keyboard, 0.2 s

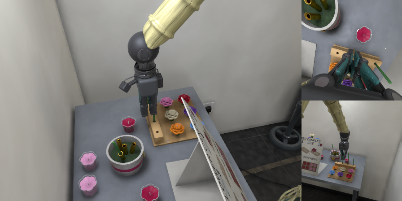R -32 571 619, 1 100 0, -21 0 98, 5. Camera 671, -3 65 76, 100 4 0

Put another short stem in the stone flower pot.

> r11 x5
